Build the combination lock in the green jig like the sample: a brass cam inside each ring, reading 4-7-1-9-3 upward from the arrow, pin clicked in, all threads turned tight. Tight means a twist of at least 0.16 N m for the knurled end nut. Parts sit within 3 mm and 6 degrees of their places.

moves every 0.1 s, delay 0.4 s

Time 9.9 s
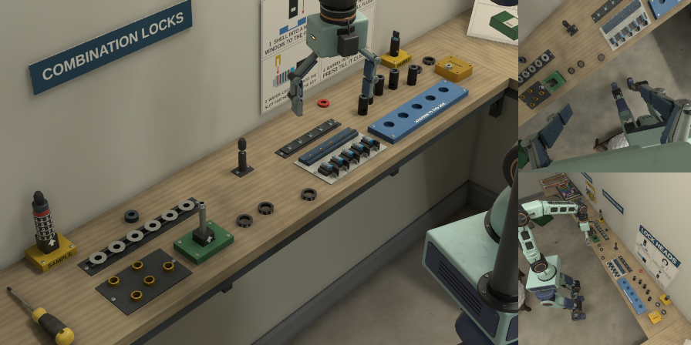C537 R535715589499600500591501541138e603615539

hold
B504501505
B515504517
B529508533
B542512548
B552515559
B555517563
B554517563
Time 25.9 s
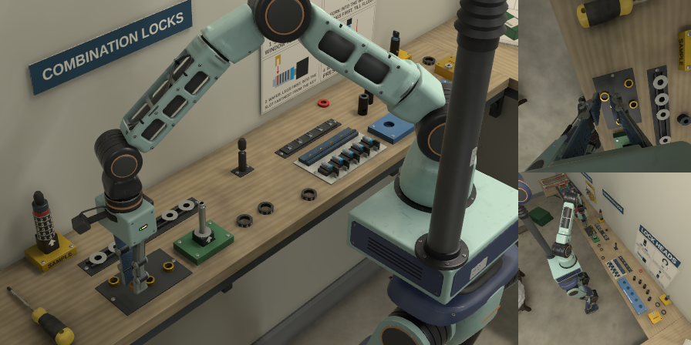C537 R443768533500600500430500572020e512648558

R529484539
R532491541
R533496542
R532499542
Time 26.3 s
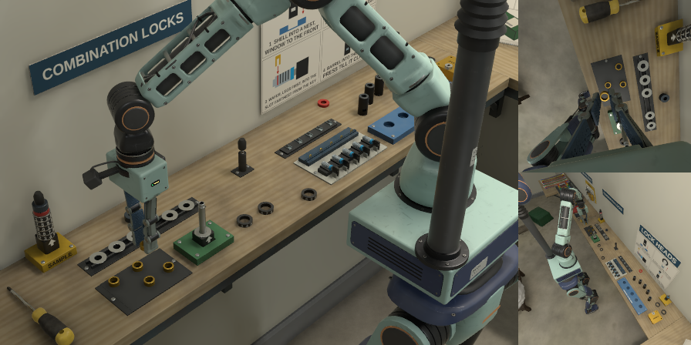C537 R451752543499600500430499572020e524635564

R527501536
R522501529
R514502519
R507504510
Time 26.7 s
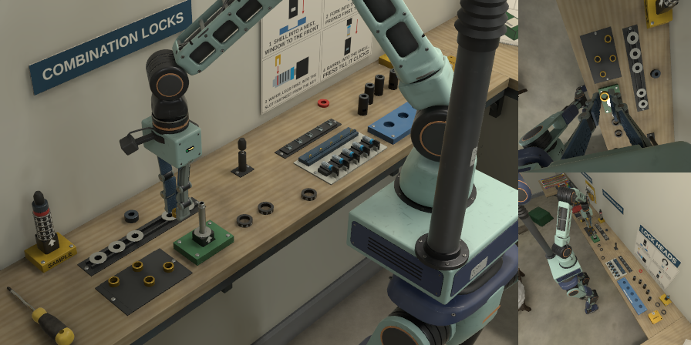C537 R465750561499600500430499572020e537627570

R502504504
R501502501
hold
hold
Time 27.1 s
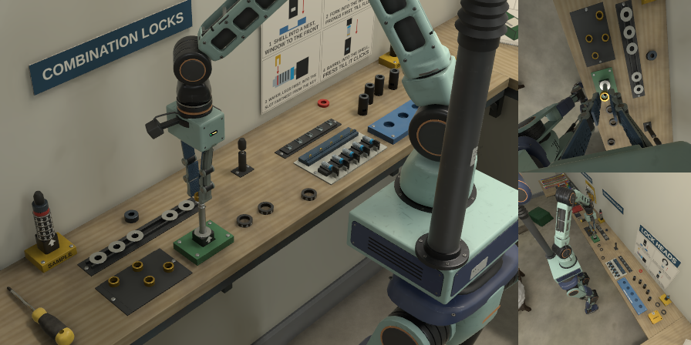C537 R472751570499600500431500572020e541625572

hold
R499503500
R499507499
R500508499
R500508500
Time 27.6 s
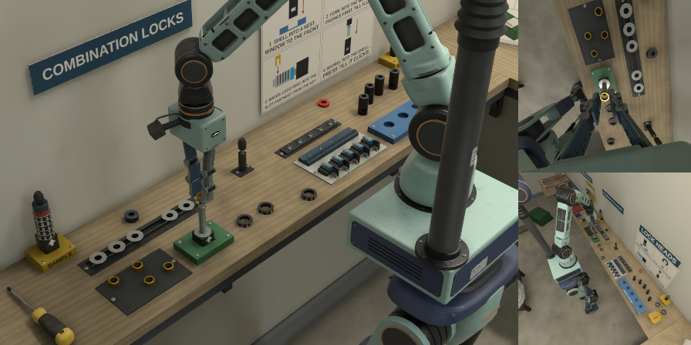C537 R473751571500600500431500572020e541625572

R500510501
R500515500
R501521500
R500523500
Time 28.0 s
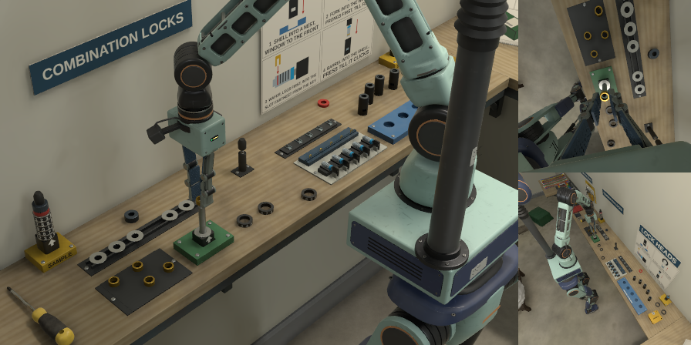C537 R472754570500600500430500572020e539626573

R500525500
R500524500
R500519500
R500512500
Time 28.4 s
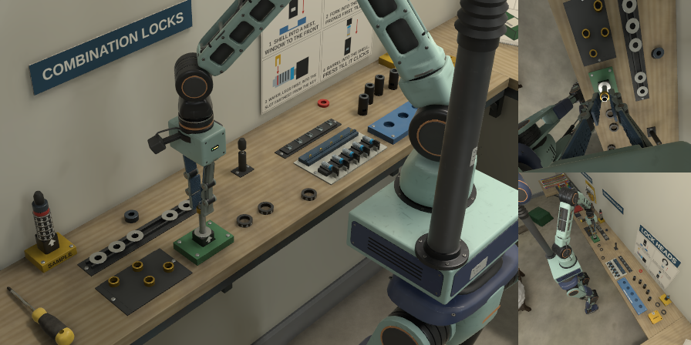C537 R473761571500600500431500572020e534630574

R500506500
R500503500
hold
R500500500500500500511
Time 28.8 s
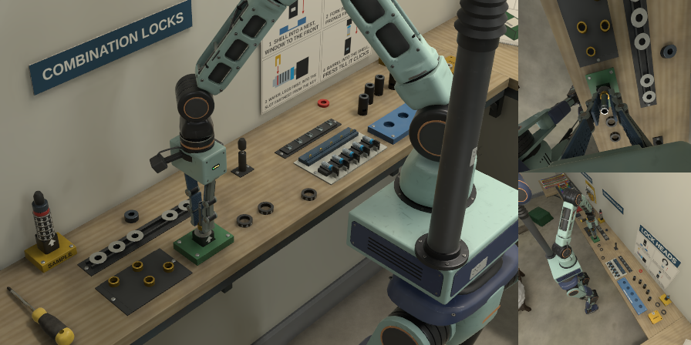C537 R472771571500600500431500572020e529633575

hold
hold
hold
hold
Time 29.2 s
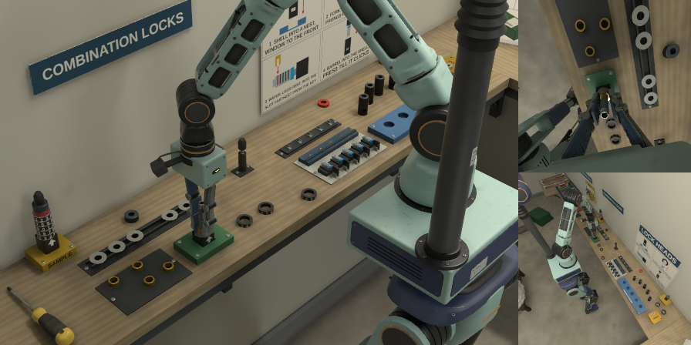C537 R472772571500600500431500572020e529634575

hold
R500488500
R500475500500500500517
R501464500500502500500
R502458502500505500500
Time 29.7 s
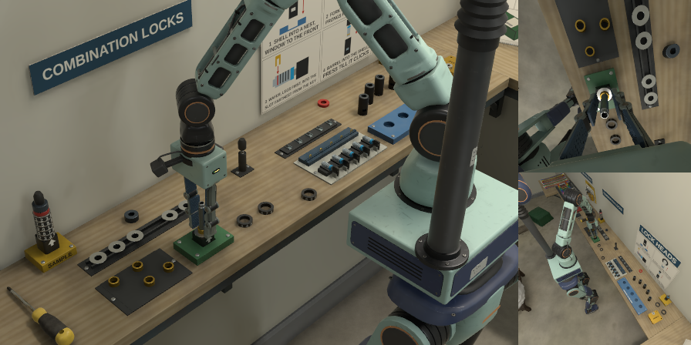C537 R472772571500600500431500572031e529634575

R511464510500506500500
R522477519500505499500
R531491526499505499500
R535501529499506500500
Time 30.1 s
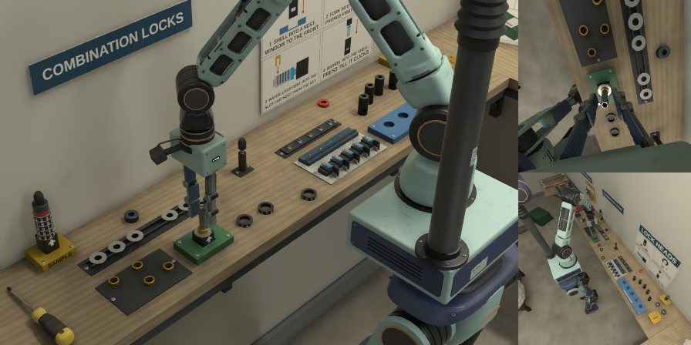C537 R473760571500600500432499573044e538627573

R532515527500506500500
R527527523501506499500
R517534514500505499500
R509534507500505500500
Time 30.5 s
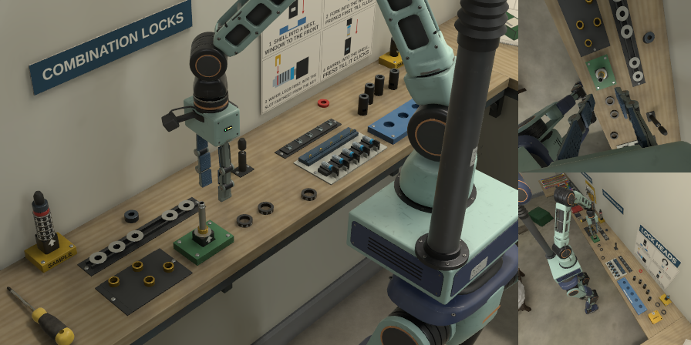C537 R483752579499600500438500579048e550622573

R504526503500505500500
R501516500501505500500
R500508500501504500500
R500504500
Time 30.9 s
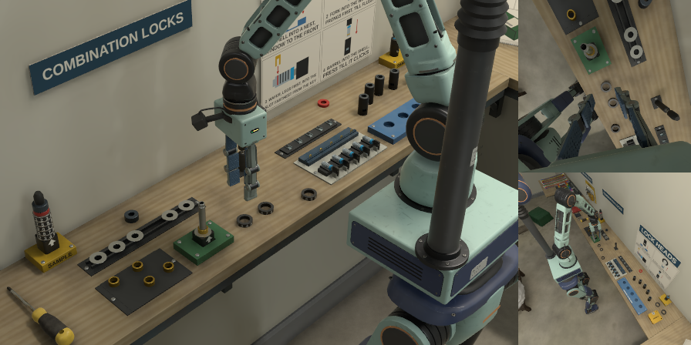C537 R493763587500600499445500584048e546624578

R500501500500501500500
hold
R500500500
hold
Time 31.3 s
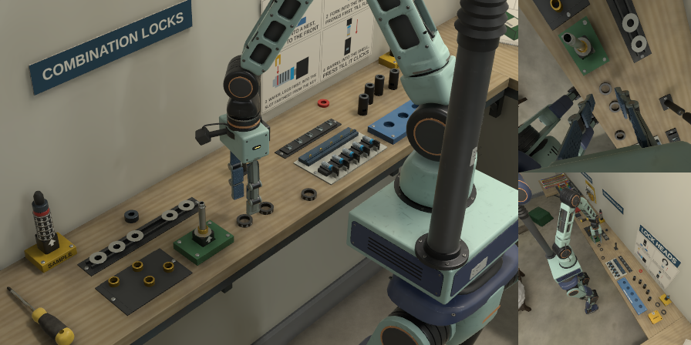C537 R494770588500600500451500587048e542626579

hold
R499514500
R498526501
R498526501
R499517500
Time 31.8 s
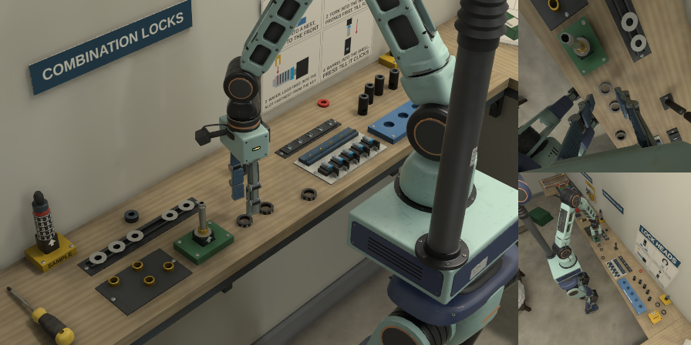C537 R494770588500600500451500587048e542626579

R500510500
hold
R499501500
hold
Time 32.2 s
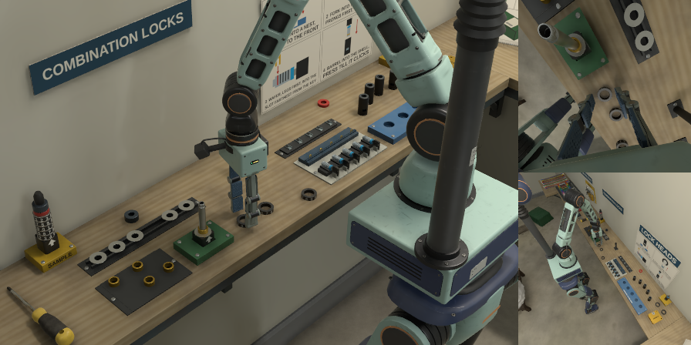C537 R493780588500600500451500587048e534632582

R500500500500500500482
hold
hold
hold
hold
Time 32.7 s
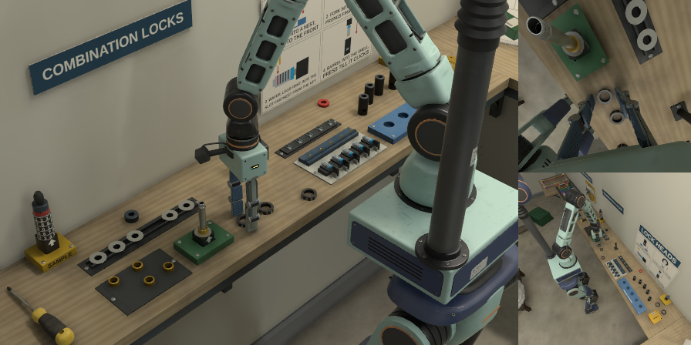C537 R493781588500600500451500587048e533633582

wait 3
R500492500
R500483500500499500500
R500472500500496500500
R499464499500492500500
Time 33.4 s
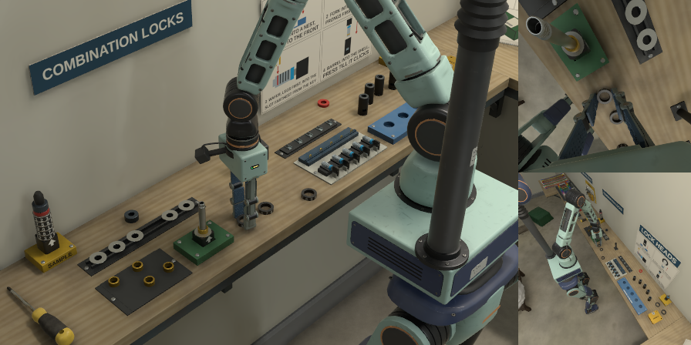C537 R493781588500600500451500587033e533633582

R496461496500490499500
R491462493500490499500
R485466487499490500500
R480471482499489500500
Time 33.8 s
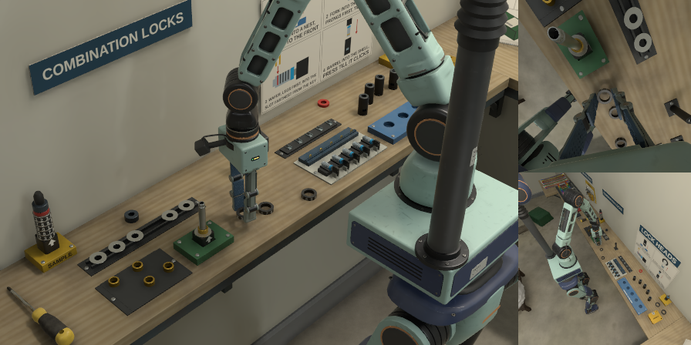C537 R493772588499600500448499585033e542626580

R475479478500489500500
R472485476500490500500
R472491476500490500500
R475496478500490500500
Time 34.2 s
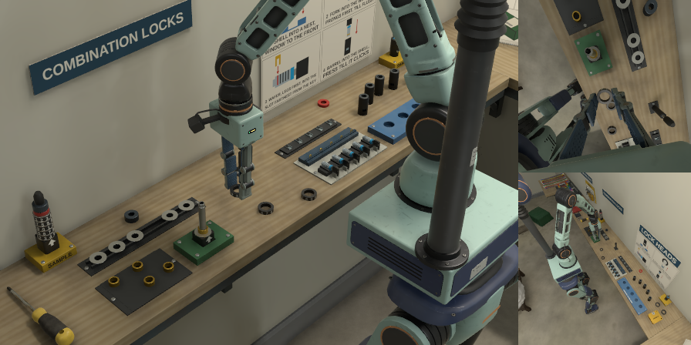C537 R488756584499600500435500576033e549622575

R483501485500491500500
R491504492499492500500
R497504497499495501500
R499502500500498501500
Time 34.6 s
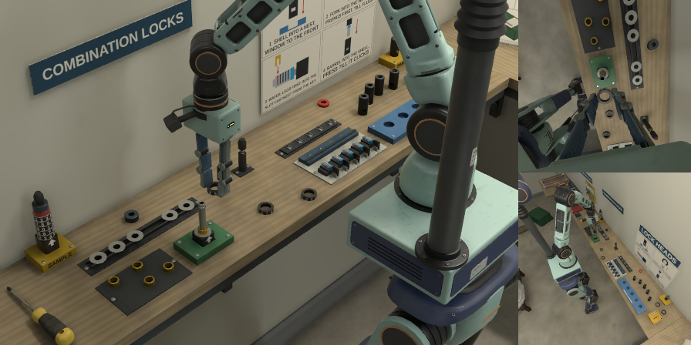C537 R476750574500600500424500565033e544624574

hold
hold
R499503500
R499506499
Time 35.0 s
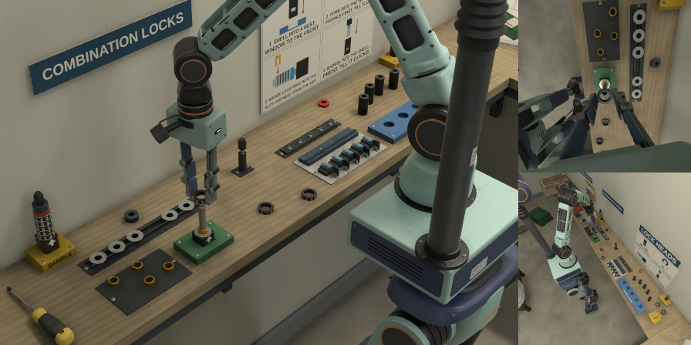C537 R473751571500600500418500557033e541626575

R500508499
R501508500
R500511500
R500516500
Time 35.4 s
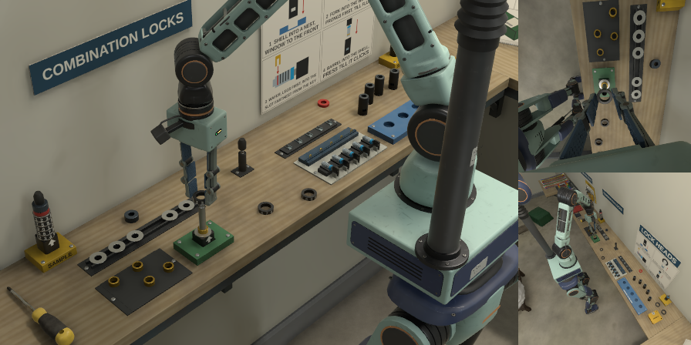C537 R472752571500600500418500557033e541626575

R500524500
R500528500
R500526500
R500520500
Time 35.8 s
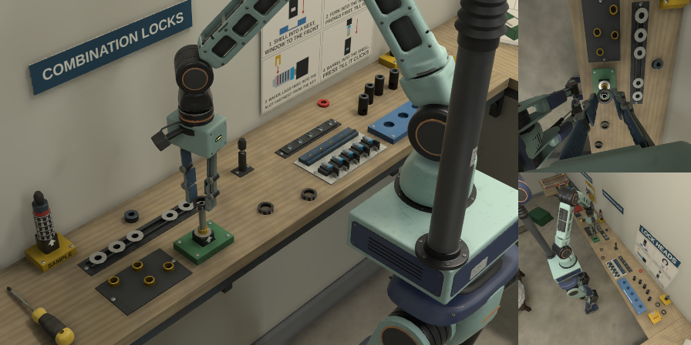C537 R472757570500600500418500557033e538628576

R500515499e491506498
R500511500e493504497
R500506500
R500502500
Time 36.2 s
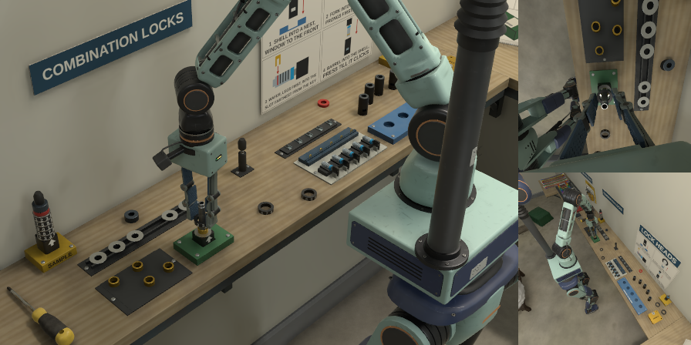C537 R472768570500600500418500557033e531633577

hold
R500500500500500500511
hold
hold
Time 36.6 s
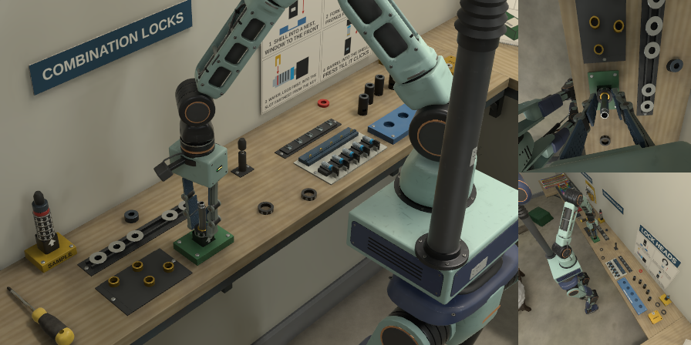C537 R472772570500600500418500557033e529634576

hold
hold
hold
R500489500
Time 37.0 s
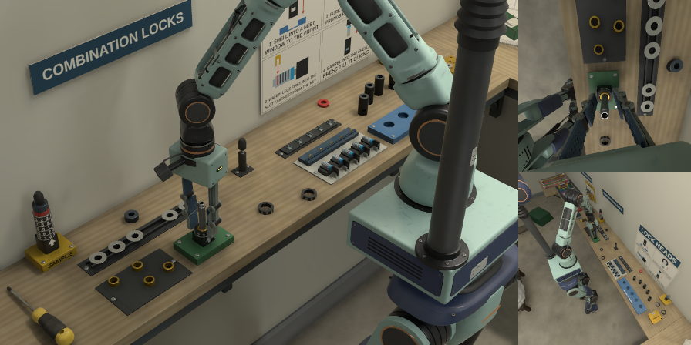C537 R472772570500600500418500557045e529634577

R500476500500500500504
R500464500500501500500
R498458500500503500500
R489460496500504500500
R478469493500503499500
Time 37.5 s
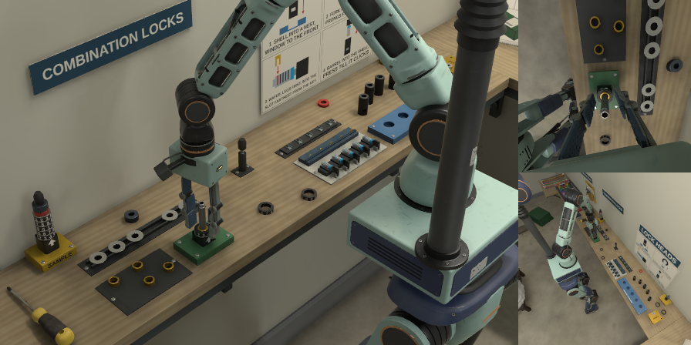C537 R472769570500600500418500557044e532631576

R464482494500503499500
R457496499500504499500
R453506506500504500500
R456512510500503501500
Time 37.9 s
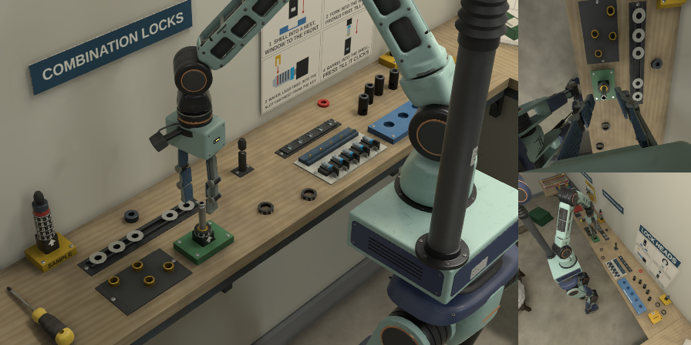C537 R469751569499600500420499560048e538627573

R461520511500503501500
R467528510500504501500
R477534508500504501500
R486534506500503501500
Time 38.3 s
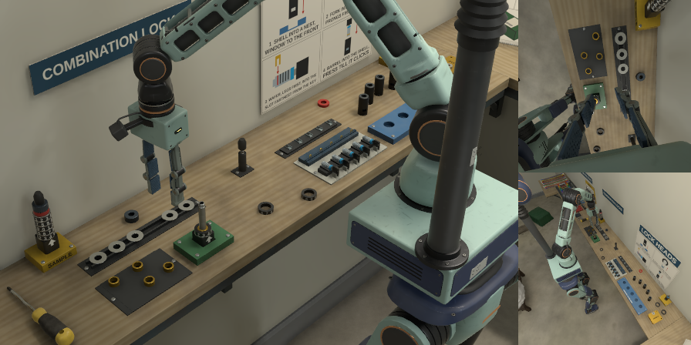C537 R451750570501600500423500564048e525637576

R494526503500503501500
R498517501500504501500
R500509500
R500504500500502501500
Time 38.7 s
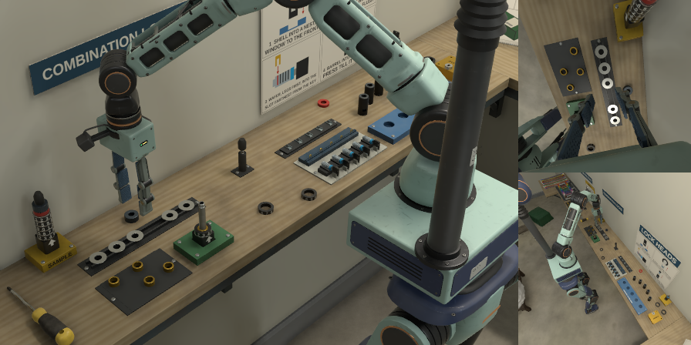C537 R439763574501600500427501568048e514649578

hold
hold
hold
R500513499
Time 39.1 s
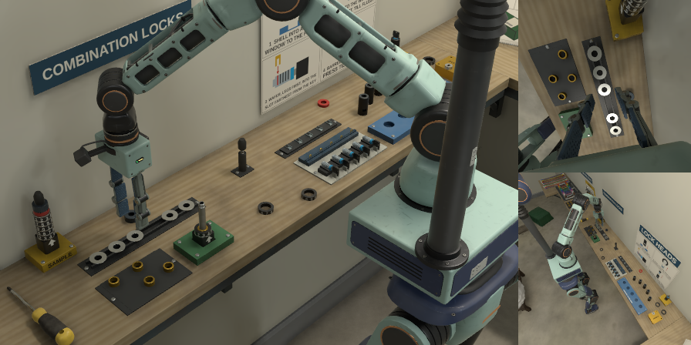C537 R437769575500600500430500571048e512651578

R500525499
R500526500
R500518501
R500509500
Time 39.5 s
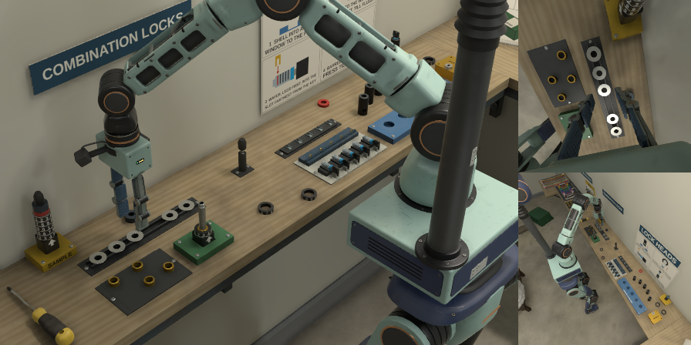C537 R438771575499600500431500572048e511652578

R500505500
hold
hold
R500499500500500500481
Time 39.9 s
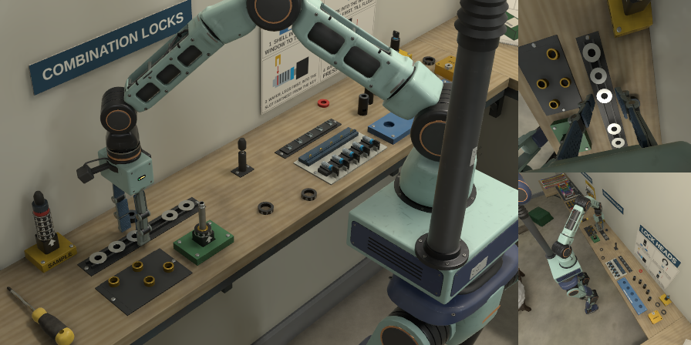C537 R438780575500600500431500572048e509656578

hold
R500500500
hold
hold
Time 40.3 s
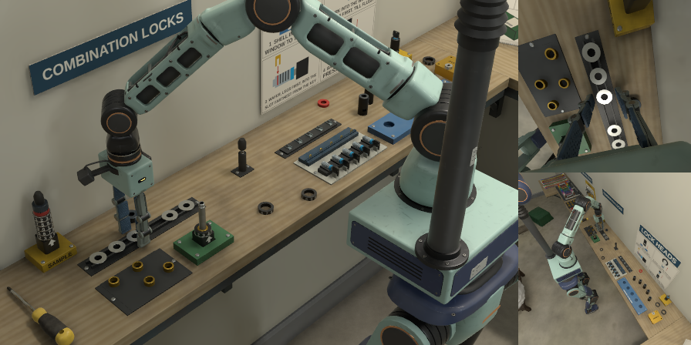C537 R438780575500600500431500572048e508657578

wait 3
R500493500
R500483500
R501470500
R503461500
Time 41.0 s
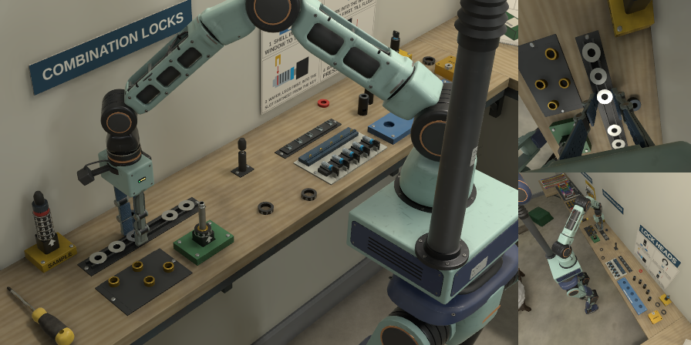C537 R438780575500600500431500572033e508657578

R512457499
R521458497
R532465497
R540474496
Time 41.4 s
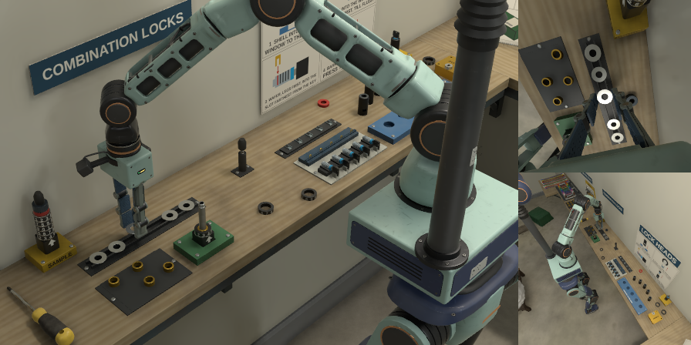C537 R438771575499600500431499572033e513650578

R546484495500500499500
R548492495
R544497495
R536499496
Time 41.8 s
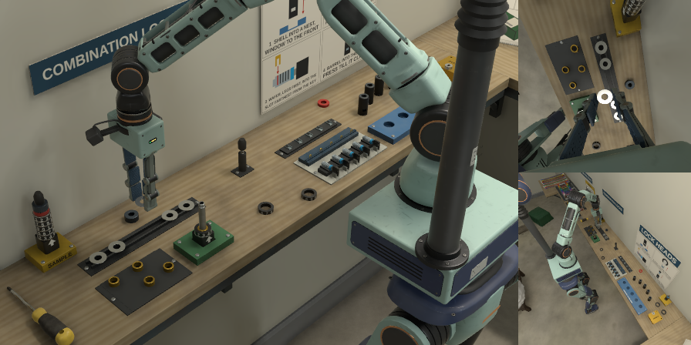C537 R448754574499600500431499572033e527635576

R524502497
R512504499
R504504499
R501503500
